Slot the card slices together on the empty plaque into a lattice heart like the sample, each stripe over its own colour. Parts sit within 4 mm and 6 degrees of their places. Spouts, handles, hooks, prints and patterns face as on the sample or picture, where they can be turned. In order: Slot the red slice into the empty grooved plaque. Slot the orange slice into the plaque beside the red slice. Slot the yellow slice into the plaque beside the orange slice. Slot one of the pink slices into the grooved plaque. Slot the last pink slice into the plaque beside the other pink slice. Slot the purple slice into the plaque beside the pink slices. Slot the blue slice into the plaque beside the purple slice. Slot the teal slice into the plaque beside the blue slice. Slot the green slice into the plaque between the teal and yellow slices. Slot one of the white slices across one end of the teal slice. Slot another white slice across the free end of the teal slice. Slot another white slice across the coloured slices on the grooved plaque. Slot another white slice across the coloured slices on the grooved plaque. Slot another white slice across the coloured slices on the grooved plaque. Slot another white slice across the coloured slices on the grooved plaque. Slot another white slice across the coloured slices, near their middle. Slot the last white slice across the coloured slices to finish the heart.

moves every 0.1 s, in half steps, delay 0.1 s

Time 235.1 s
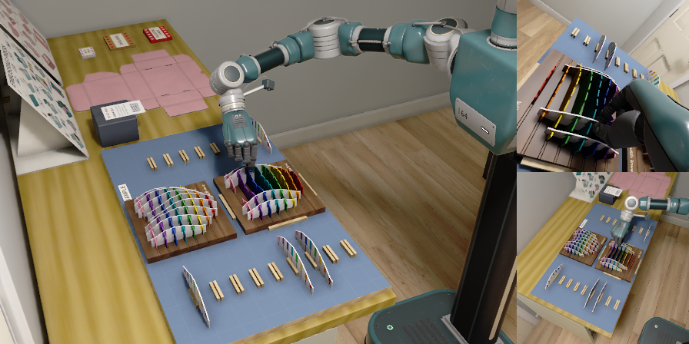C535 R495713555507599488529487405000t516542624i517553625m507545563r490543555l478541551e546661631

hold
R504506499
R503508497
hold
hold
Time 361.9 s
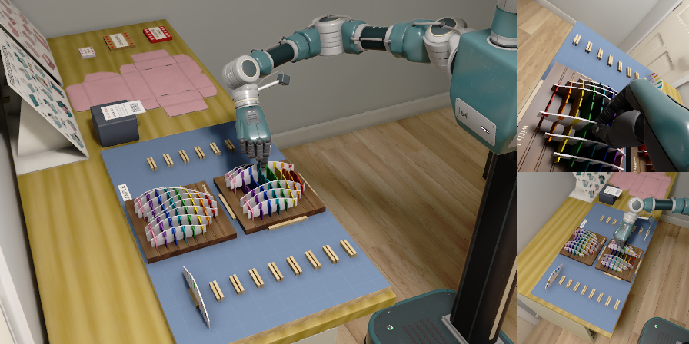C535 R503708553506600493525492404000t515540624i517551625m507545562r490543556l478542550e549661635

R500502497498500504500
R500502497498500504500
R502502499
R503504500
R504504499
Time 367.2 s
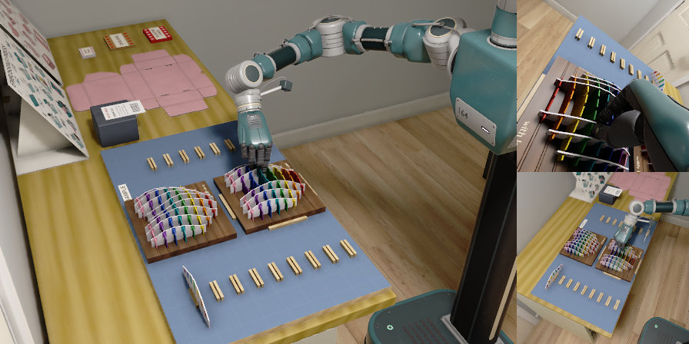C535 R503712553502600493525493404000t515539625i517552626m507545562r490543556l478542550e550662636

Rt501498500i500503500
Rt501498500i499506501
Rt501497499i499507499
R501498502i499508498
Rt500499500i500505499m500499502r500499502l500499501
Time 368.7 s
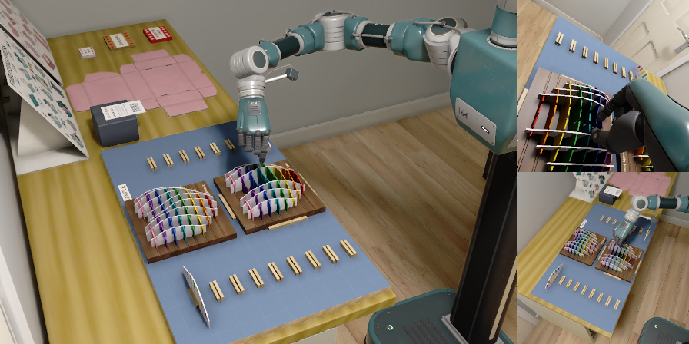C535 R502701549501600492508492401004t515533625i516560625m507543571r490540564l478539558e551659638

R472496405498540501500m500500502l501500501
R470500396498540501500m500500502
R468498397498542501500m500500502e458502439
R468498397497542503500
R468498397497542503500
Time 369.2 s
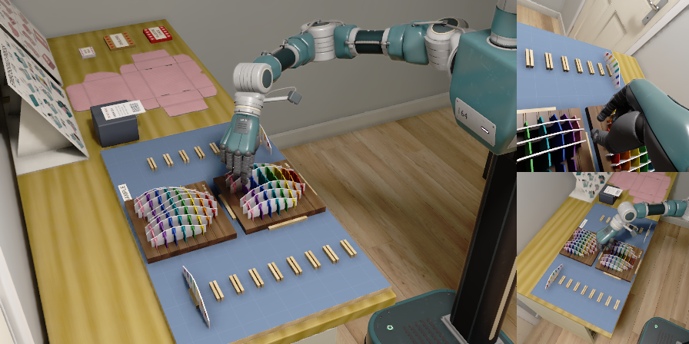C535 R493700525498600492472492404004t515533625i516560625m506543574r490540566l479539559e541661625

R467500395498540501500
R467498395500540503500
R467500395500542503500
R468500397498542501500
R468500397498542501500
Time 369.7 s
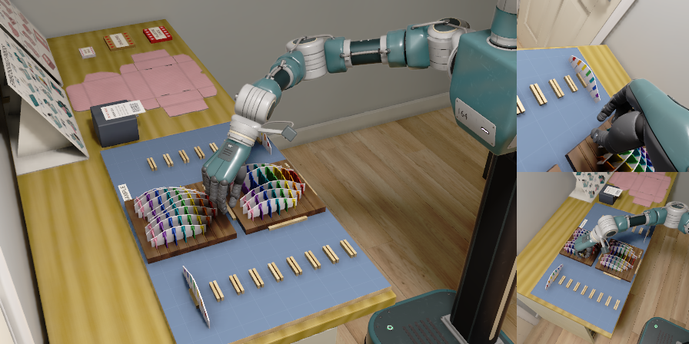C535 R484700498494600492440490421004t515533625i516560625m506543574r490540566l479539559e532662602

R468502397500542503500
R468508397500542503500
R468516397500542503500e509494364
R469530401500542503500e521496357
R473540409500540503500e535498359
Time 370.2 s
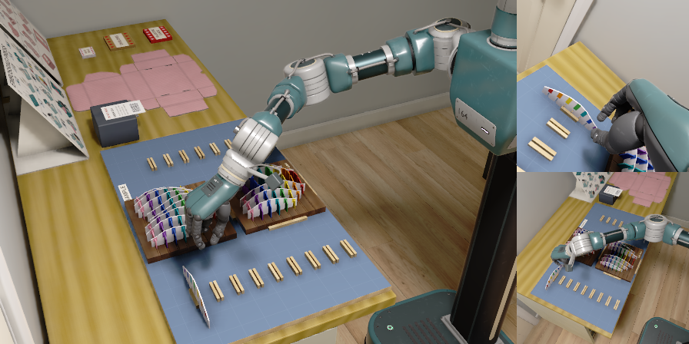C535 R475702471491599493415489448004t515533625i516560625m506543574r490540566l479539559e530662570

R482536433498536501500
R489524458500532503500
R495512484500520503500
R501504494
hold
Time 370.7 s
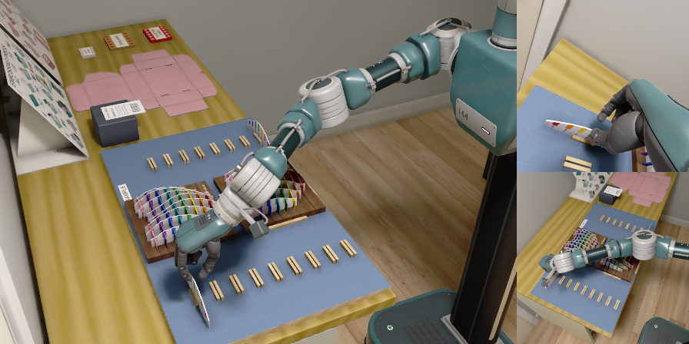C535 R471708458489599495405488471004t515533625i516560625m506543574r490540566l479539559e537661544

hold
hold
hold
R504500502
hold
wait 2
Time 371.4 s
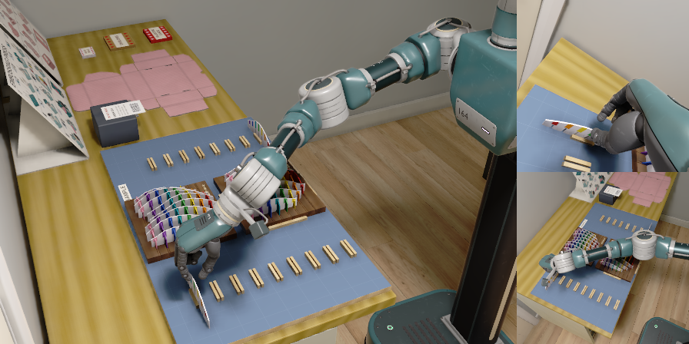C535 R471708458489599495405488471004t515533625i516560625m506543574r490540566l479539559e537661544

R503510500
R504522502
R504530502
R503524500t500503500i501497500e504504492
R503520500t500506500i501495500e501496489
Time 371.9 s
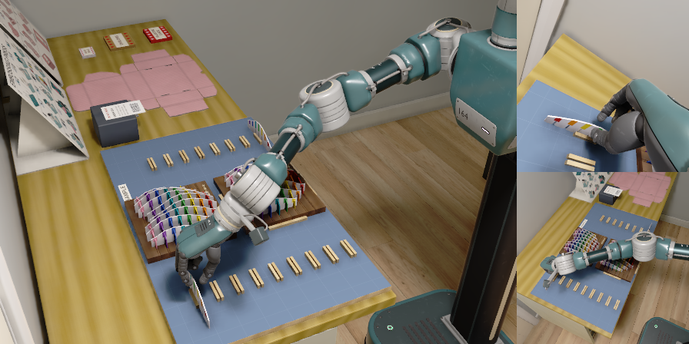C535 R471713459489599495405488471004t515533625i516560625m506543574r490540566l479539559e538663544

R503510500e501494492
R503504500t500505500i500495500
R503500500t500505500i500495500
Rt500501500i500497500
Rt500506498i501494498m500500499r500500499l500500499
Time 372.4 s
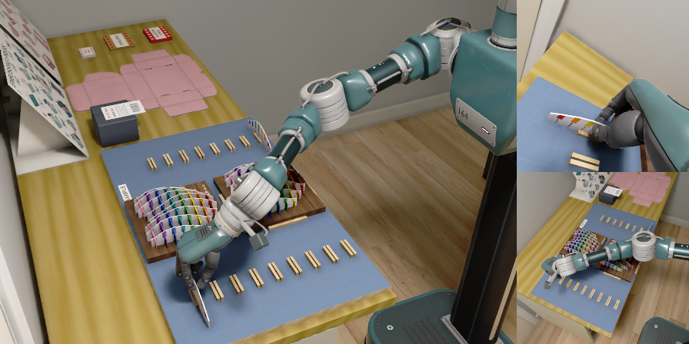C535 R471715459489599495405488471000t515540625i516554626m506543574r490540566l479539559e538662543

Rt501509497i502490496m500500497r500500497l500500497
Rt501511496i501493497
R503496500t501513496i501492497m500500497r500500497
R503482500501498502500m500500497r500500497l501501498
R504462502501494502500i501493498m500500497r500500497l501501498
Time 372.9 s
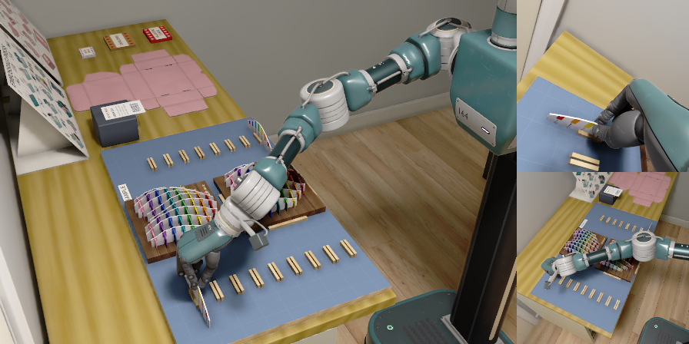C535 R471715459489599495405488471000t515539625i517551625m506543571r490540563l479540556e538662543

R508432509500480500500
R513412523500468500500m500500497r500500497l500500498
R522412546500462500500
R534432568500460500500e465482613
R540462581499460498500m500500497r500501498l500501498e474492624
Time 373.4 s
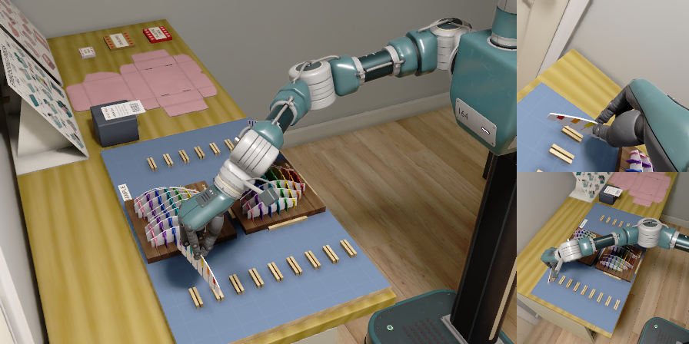C535 R474697465489599493415487450000t515540625i516552626m506543566r490540559l479540553e532657556

R545484587500458500500
R546498589502458499500
R546502589502460499500t502512496m500501499r499501499l500501499
R546502589500460497500
R546502589500460497500
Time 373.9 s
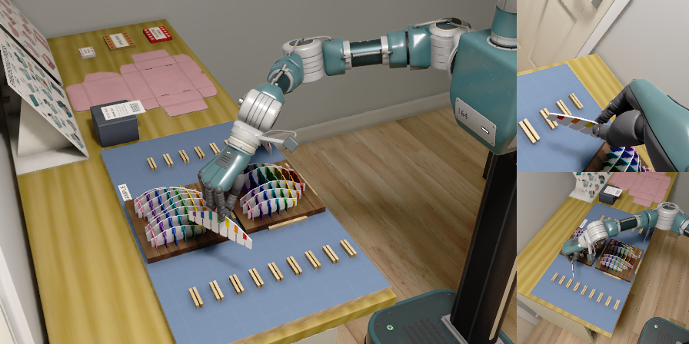C535 R485694488492599490438487423000t515540625i516552626m506544563r490542557l478542551e528657588

R546502589500460497500m500501499r500501499
R546502589502458499500
R546502589500458500500
R546502589499460498500
R544502590500460497500
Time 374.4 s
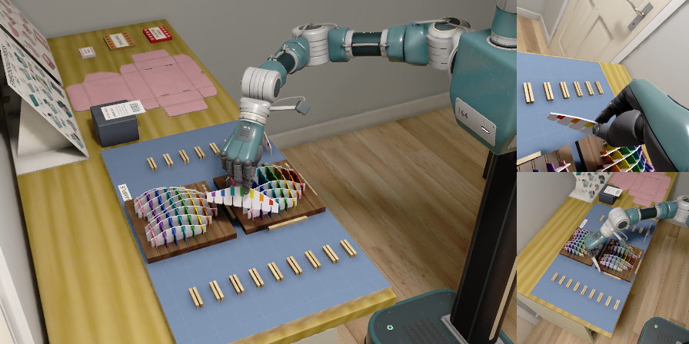C535 R496694511496599488469487406000t515540625i516552626m506545562r490542556l478542551e535658613

R544502590502460499500e538494570
R545502587502460499500e540492565
R545502587502458499500
R542502584500458497500
R540506578500460497500
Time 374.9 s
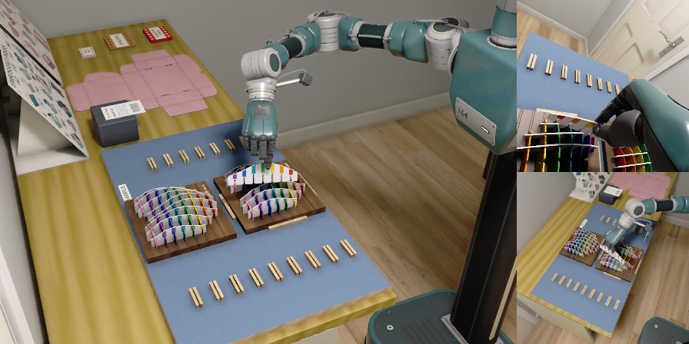C535 R507694534500599487505487401000t515540625i516552626m506545562r490542556l478542551e545657632

R531510557500464497500
R522510536502468499500
R510508515502480499500
R504502505
hold
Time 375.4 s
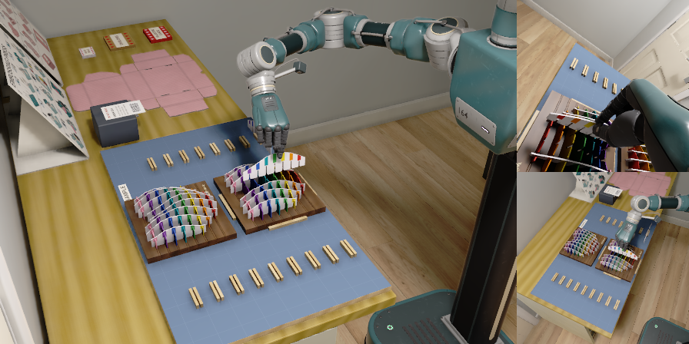C535 R512696545504599488529487405000t515540625i516552626m506545562r490542556l478542551e550657637

hold
R504502499503500503500
R503504497504500505500
R503506497
R503508497
R504510499
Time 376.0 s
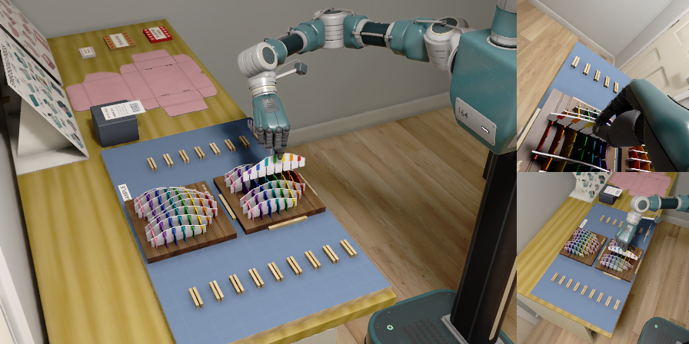C535 R513697546503599490530489405000t515540625i516552626m506545562r490542556l478542551e550657637

R502508499
R502506499
hold
hold
R504498499501500502500
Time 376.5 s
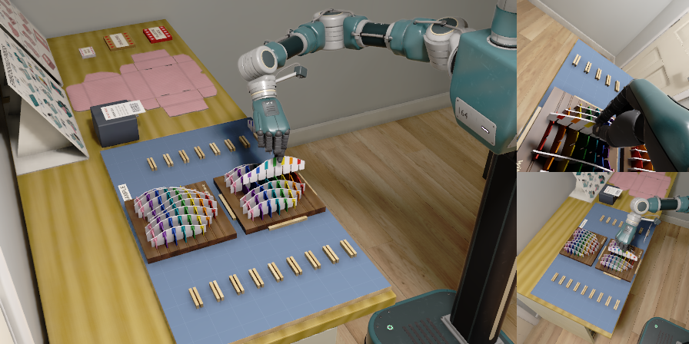C535 R513699545503599490530489405000t515540625i516552626m506545562r490542556l478542551e550658637

hold
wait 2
R502500499
R500502500t503512496
R502506499
R502506499
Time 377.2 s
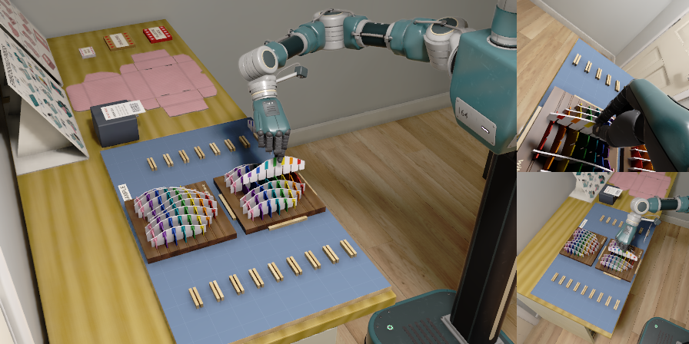C535 R513699546502599490530490405000t515540625i516552626m506545562r490542556l478542551e550658637

R503506497
R502506499
R504506499
R503506500
R503506500
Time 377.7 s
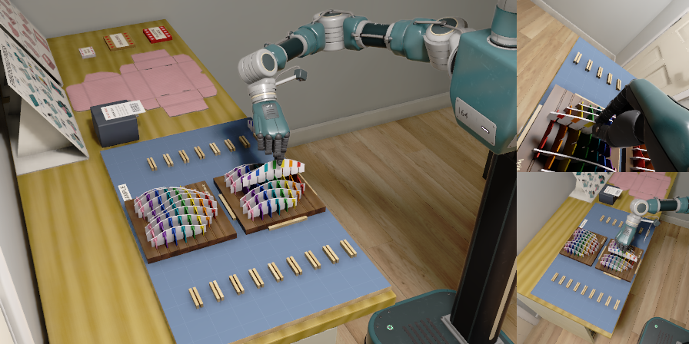C535 R513701545502599490530490405000t516540625i516552626m506545562r490542556l478542551e550659637

R502506499
hold
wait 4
R503498497
hold
hold
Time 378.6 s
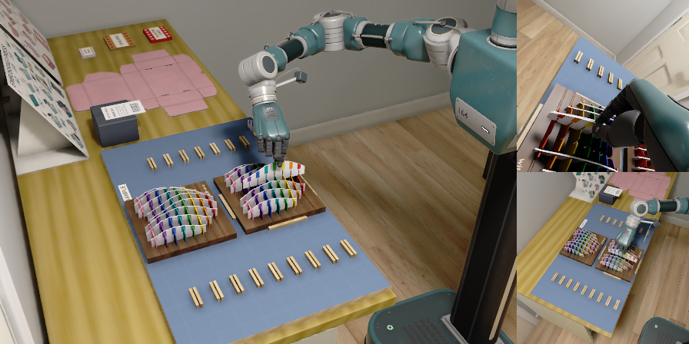C535 R513702545502599490530490405000t516540625i516552626m506545562r490542556l478542551e550659637

hold
hold
R502500499500498500500
R500502497
hold
R503504497
